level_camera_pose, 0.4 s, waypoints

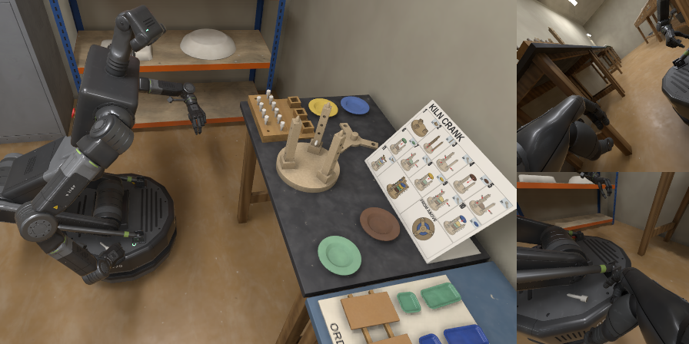R -474 1347 743, -45 82 36, 62 0 78, 58, tips 15 -5 124, 15 93 126, 6 44 75, -10 40 66, -21 39 60. L -187 1217 1399, 21 88 -43, -39 47 79, 21, tips 15 -29 125, 23 -65 125, 6 -65 125, -10 -40 66, -21 -39 59. Base. Camera 1669, 8 73 68, 99 -11 0
R382837436455582536562500578058t500500500i500500500m500500500r500500500l500500500 L453804600521588457461547579021t500500500i500500500m500500500r500500500l500500500 B500500500

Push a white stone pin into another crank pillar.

R381839438455583534560500580031t500519500i500481500l501500499 Lr500501500
